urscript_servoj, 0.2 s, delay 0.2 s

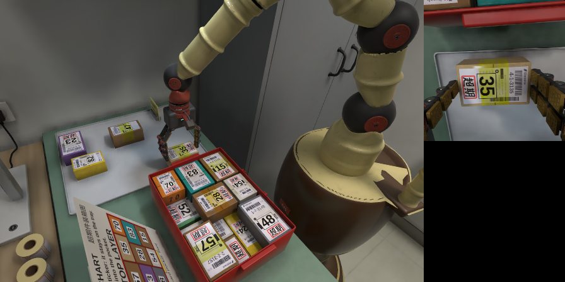R joints 27 14 33 94 0 39 52, 517 -245 74, 0 0 -100, 98 19 0, 109. Torso joints 157. Base. Camera 657 395 672, -28 -71 -65, -94 33 5
servoj([0.4692, 0.2468, 0.5676, 1.6416, 0.0032, 0.6796, 0.9029])
rq_move(45)
set_torso([0.157])
set_base([0.000, 0.000, 0.0000])

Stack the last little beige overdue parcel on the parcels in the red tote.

servoj([0.4643, 0.1480, 0.4779, 1.6402, 0.0021, 0.8761, 0.8914])
rq_move(57)
set_base([0.000, 0.000, -0.0001])
